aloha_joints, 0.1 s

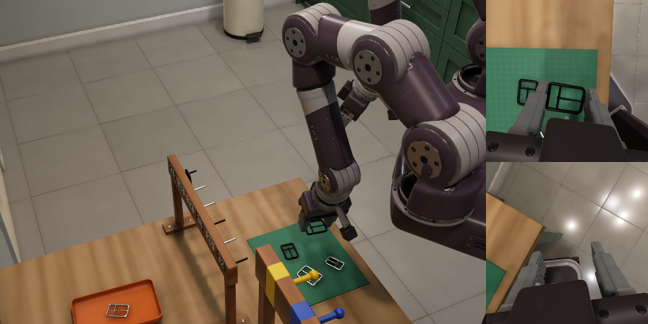R joints 4 27 47 119 -7 -37 0, 361 -193 145, 42 4 -91, 5 -100 -2, 61. L joints -21 54 34 119 -11 -47 -16, 301 62 68, 26 -25 -93, -72 -69 -1, 48. Torso joints 845. Base. Camera -24 962 1043, 37 -66 -65, -87 -49 0
[-0.366, 0.940, 0.592, 2.085, -0.193, -0.828, -0.287, 0.51, 0.063, 0.466, 0.825, 2.073, -0.114, -0.652, -0.004, 0.65, 0.845, 0.000, 0.000, 0.000]

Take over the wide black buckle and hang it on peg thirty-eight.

[-0.305, 0.896, 0.588, 2.103, -0.305, -0.850, -0.395, 0.37, 0.036, 0.444, 0.834, 2.094, -0.173, -0.691, 0.001, 0.65, 0.845, 0.000, 0.000, 0.000]
